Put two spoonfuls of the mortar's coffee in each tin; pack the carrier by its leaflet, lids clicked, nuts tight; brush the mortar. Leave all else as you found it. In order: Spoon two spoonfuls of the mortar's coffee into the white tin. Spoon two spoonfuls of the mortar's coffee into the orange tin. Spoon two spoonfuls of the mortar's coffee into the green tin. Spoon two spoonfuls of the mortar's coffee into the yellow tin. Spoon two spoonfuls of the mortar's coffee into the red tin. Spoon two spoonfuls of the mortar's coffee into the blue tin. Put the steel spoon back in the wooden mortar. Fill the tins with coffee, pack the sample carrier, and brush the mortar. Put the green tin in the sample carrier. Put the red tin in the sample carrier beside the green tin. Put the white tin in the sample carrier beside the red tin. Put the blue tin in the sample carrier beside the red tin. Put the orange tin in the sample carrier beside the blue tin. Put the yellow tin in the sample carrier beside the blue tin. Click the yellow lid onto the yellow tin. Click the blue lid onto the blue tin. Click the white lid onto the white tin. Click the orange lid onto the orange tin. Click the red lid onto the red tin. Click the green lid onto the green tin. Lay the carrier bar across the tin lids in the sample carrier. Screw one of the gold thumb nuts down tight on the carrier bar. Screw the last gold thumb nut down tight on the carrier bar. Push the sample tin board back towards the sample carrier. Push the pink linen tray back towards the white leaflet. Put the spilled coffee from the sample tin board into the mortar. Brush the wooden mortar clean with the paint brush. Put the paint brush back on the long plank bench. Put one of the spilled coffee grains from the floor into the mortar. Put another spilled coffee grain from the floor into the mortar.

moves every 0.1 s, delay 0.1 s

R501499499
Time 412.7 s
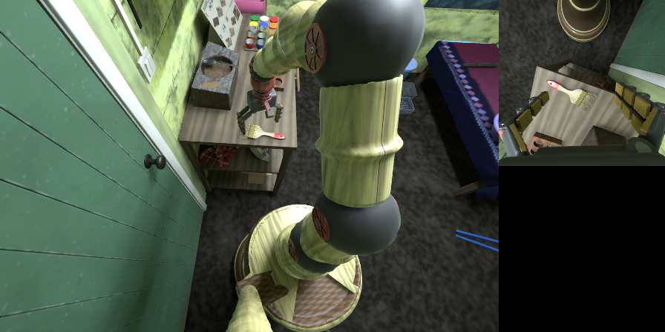C564 R516678378500600500406500467132e534539301 E481564

B500498501
B501492505
B501485510
B501477515
R503498500 B502470519
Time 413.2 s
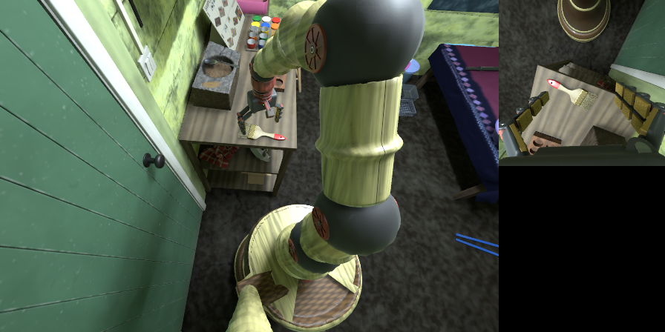C564 R517678378501600500406501467132e536539302 E481564

B504463523
B504456527
B504450532
B505445535
B506441538
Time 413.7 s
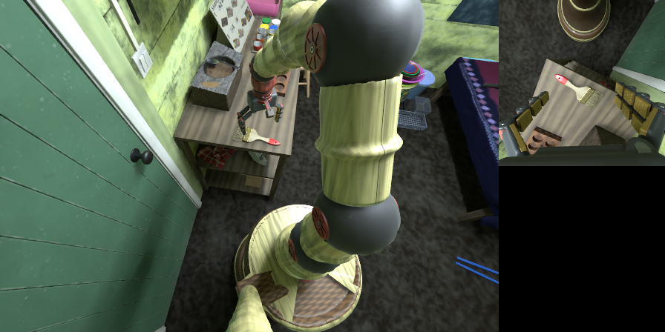C564 R516678378501600500406501467132e533539301 E481564

B507437540
B507433542
B507431544
B507430545
B507429544
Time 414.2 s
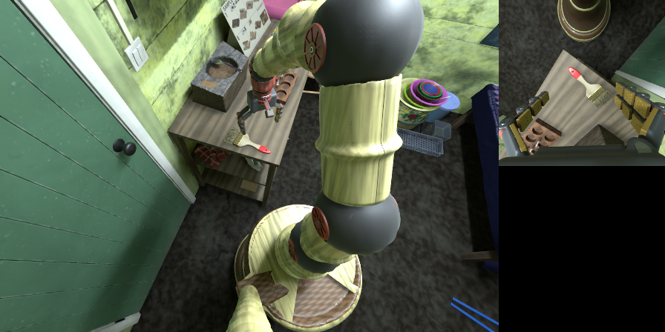C564 R516678378501600500406501467132e534539301 E481564

B508429544
B508431544
B507433543
B506435541
B506439539
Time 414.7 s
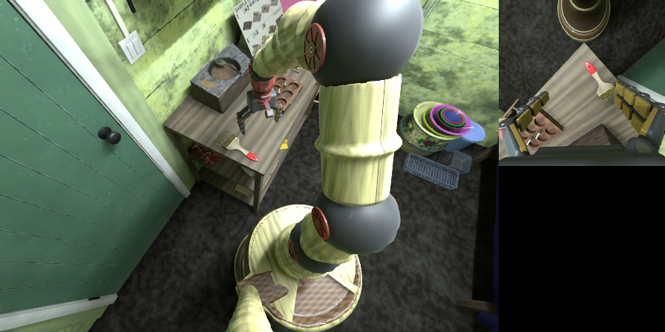C564 R516678378501600500406500467132e534539301 E481564

B506444536
B505449532
B504454529
B503461525
B503468520
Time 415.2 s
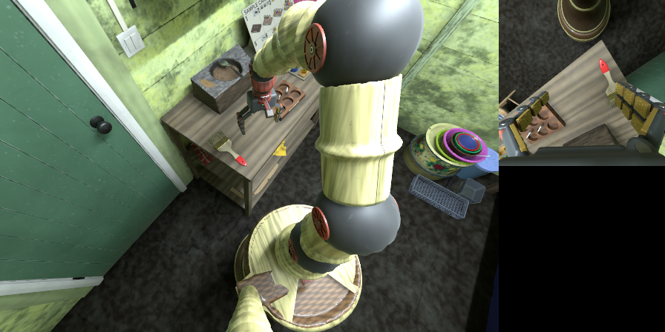C564 R515678378500600500406500467132e533539301 E481564

B502474516
B501482512
B501490507
B501495502
B501495502
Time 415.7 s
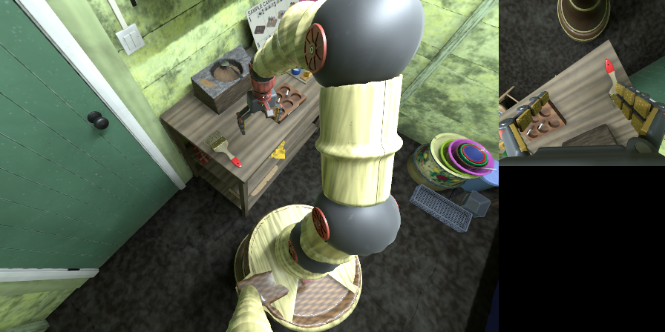C564 R515678378500600500406500467132e533539301 E481564

B503490505
B505484508
B506478510
B508471513
B510465516
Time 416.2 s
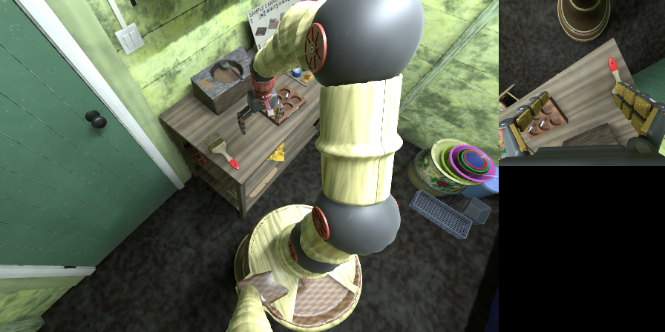C564 R517677378501600500406501467132e535539302 E481564

B512460519
B513455521
B515450523
B516446525
B517442526
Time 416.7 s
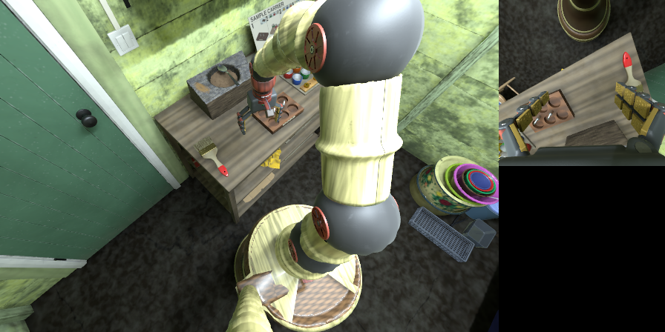C564 R516678378501600500406501467132e535539302 E481564

B519439528
B520436530
B520434530
B521433531
B521431532
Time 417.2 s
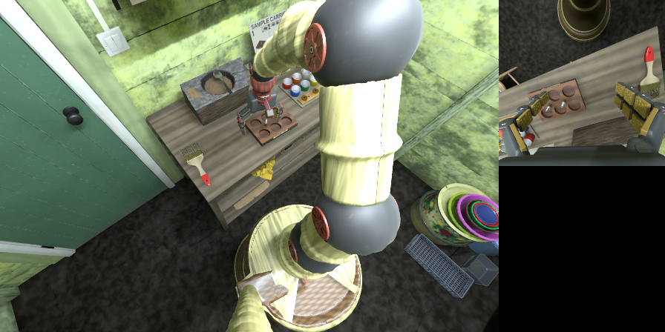C564 R516678378501600500406501467132e534539301 E481564

B521430532
B521431532
B521432532
B521432531
B520434530
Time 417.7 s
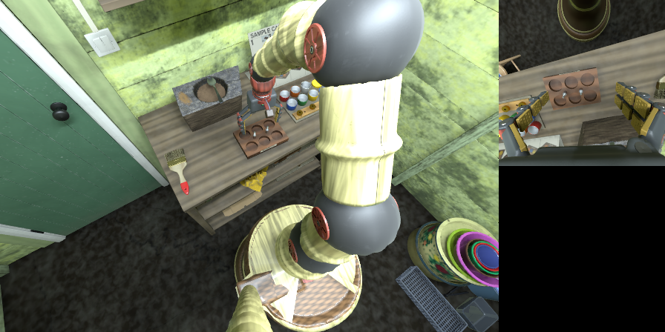C564 R516678378501600500406501467132e534539301 E481564

B519437530
B519439528
B518442526
B516446525
B514451523
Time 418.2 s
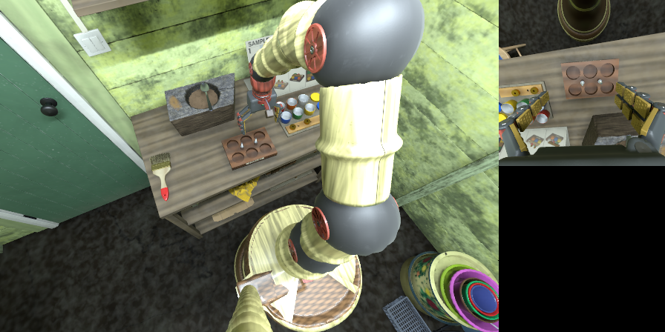C564 R516678378500600500406500467132e534539301 E481564

B513456521
B512461518
B510466516
B508471513
B507477510
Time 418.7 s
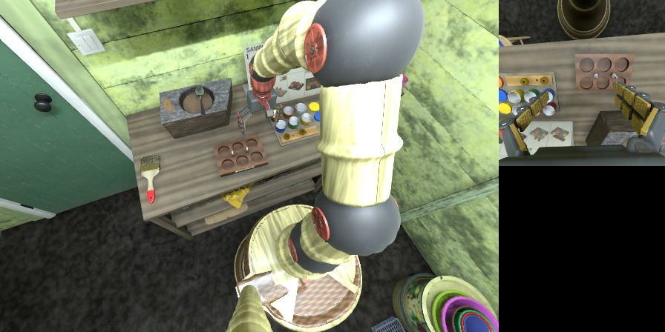C564 R516678378500600500406500467132e534539300 E481564

B505483508
B503490505
hold
hold
hold
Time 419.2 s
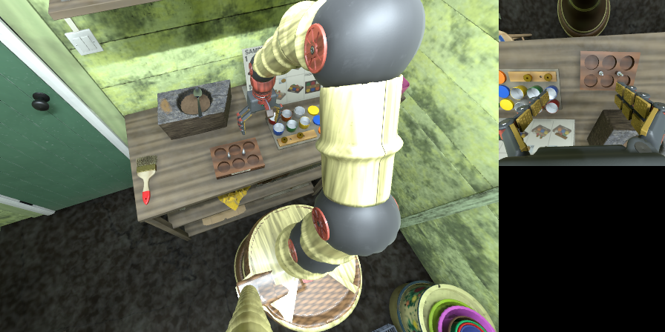C564 R516678378500600500406500467132e534539301 E481564

hold
hold
E502500
E519496
E546490
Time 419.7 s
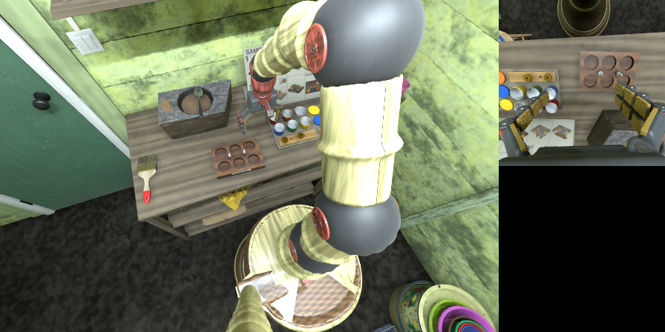C564 R517678378501600500405500468132e535539301 E481564

E570485
E577484
E561488
hold
hold
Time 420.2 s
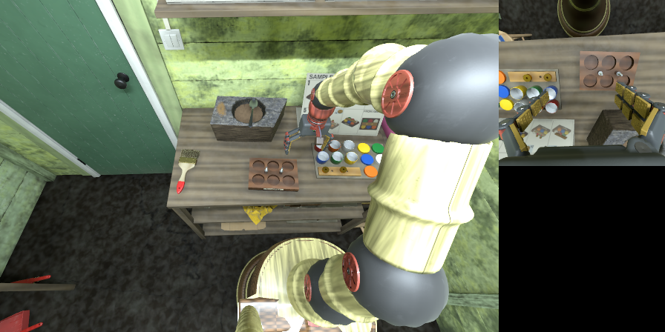C560 R565679364500600500400500501132e556540285 E501560

hold
hold
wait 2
R500498499500499500460
R498498500500496500460
R496497503500491499460
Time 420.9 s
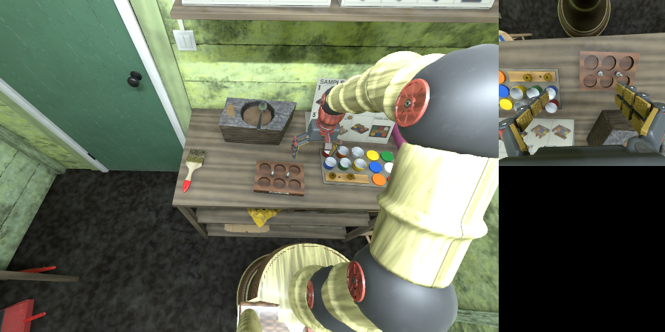C560 R567679363501600500400501500132e557540285 E502560

R491496506500482497500
R486494510500473496500
R480493513500465496460
R477492515500459495460
R477491517500456494460
